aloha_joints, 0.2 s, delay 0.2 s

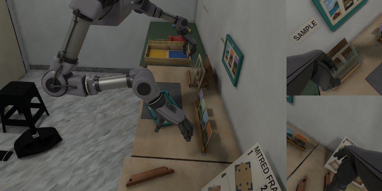R joints -32 14 132 6 -63 11, 312 -307 272, 0 0 -100, 100 0 0, 96, tips 15 -12 123, 26 105 124, 5 106 125, -16 106 122, -40 102 103. L joints -13 58 73 77 -43 -26, 347 649 206, -15 -2 -99, -99 5 15, 22, tips 15 -29 125, 22 -65 125, 5 -65 126, -12 -66 122, -32 -66 110. Torso joints 718. Base. Camera 328 -996 849, -15 84 -53, 98 18 0
[-0.221, 1.007, 1.274, 1.339, -0.749, -0.456, 0.23, 0.015, -0.029, 0.125, 0.022, -0.065, 0.125, 0.005, -0.065, 0.126, -0.012, -0.066, 0.122, -0.032, -0.066, 0.110, -0.552, 0.250, 2.303, 0.103, -1.095, 0.187, 1.00, 0.015, -0.012, 0.123, 0.026, 0.105, 0.124, 0.005, 0.106, 0.125, -0.016, 0.106, 0.122, -0.040, 0.102, 0.103, 0.718, 0.000, 0.000, 0.000]

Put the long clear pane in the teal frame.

[-0.222, 1.008, 1.273, 1.342, -0.745, -0.457, 0.23, 0.015, -0.029, 0.124, 0.022, -0.065, 0.126, 0.005, -0.065, 0.125, -0.013, -0.066, 0.122, -0.032, -0.067, 0.110, -0.549, 0.247, 2.302, 0.102, -1.099, 0.184, 1.00, 0.015, -0.012, 0.123, 0.026, 0.105, 0.124, 0.005, 0.106, 0.125, -0.016, 0.106, 0.122, -0.040, 0.102, 0.103, 0.718, 0.007, 0.011, -0.028]
